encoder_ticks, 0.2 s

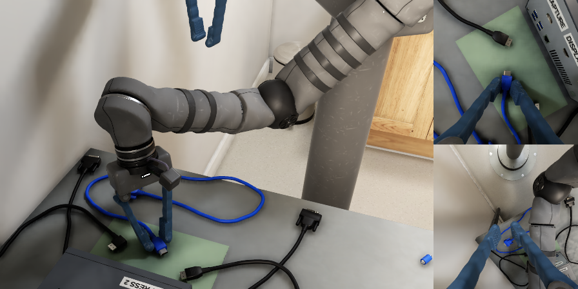R joints 110 1 -96 96 140 -99 87, 400 115 278, 0 0 -100, -59 80 0, 20. L joints 35 -9 23 85 22 -147 139, 546 369 23, -8 23 -97, 94 33 0, 18. Camera 561 919 664, -17 -76 -62, -98 22 0
3303,2061,954,3141,3643,919,3033,20,2447,1944,2308,3017,2300,376,3625,18

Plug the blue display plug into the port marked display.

3303,2060,954,3141,3643,919,3033,20,2444,1942,2289,3053,2325,330,3589,0
